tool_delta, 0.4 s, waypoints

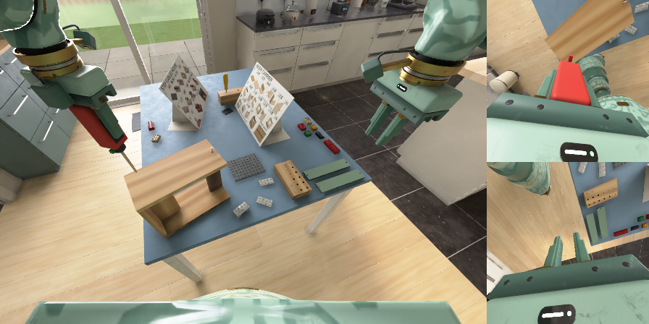R 282 256 289, 1 100 0, -22 0 97, 22. L -283 244 292, -2 100 1, 97 2 -23, 42. Base. Head 0 50. Camera 712, 0 77 64, 100 0 0

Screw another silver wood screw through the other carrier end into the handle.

R499500500 L612582500499501552490 B500500500
